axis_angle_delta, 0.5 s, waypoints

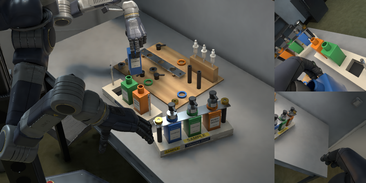R 271 -521 384, 0 0 -100, 98 20 0, 96, tips 15 -12 123, 21 106 124, 4 106 125, -13 107 122, -28 104 102. L 414 188 171, 0 0 -100, -2 100 0, 44, tips 15 -16 124, 24 -75 125, 6 -75 125, -10 -42 56, -22 -42 51. Base. Camera 212 -1287 1160, 10 77 -63, 98 -19 -7

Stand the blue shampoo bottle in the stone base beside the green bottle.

right position: 0.0 -0.1 0.0; rotation: -0.43 -0.39 -0.82 0.7
left position: -4.8 -3.9 0.3; rotation: -0.01 0.00 -1.00 37.0; gripper: 3.0; thumb: 0.2 -2.9 -0.7; index: -0.1 1.5 -0.3; middle: -0.1 1.5 -0.4; ring: 0.0 0.0 0.1; little: 0.1 0.1 0.1
base: 0.0 0.0 0.0
